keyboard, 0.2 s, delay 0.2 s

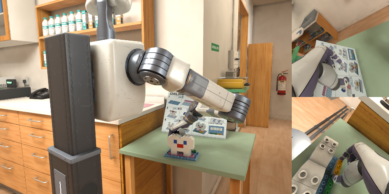R 150 410 1097, -5 99 -13, -91 0 41, 27, tips 14 17 124, 14 73 125, 6 45 62, -10 43 55, -22 42 51. L 258 165 1342, 0 100 0, -98 0 19, 28, tips 16 -17 124, 15 -77 125, 6 -43 74, -10 -40 66, -21 -40 59. Base. Camera 447, 0 14 99, 100 3 0

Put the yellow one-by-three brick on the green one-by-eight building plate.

R> f8 x16
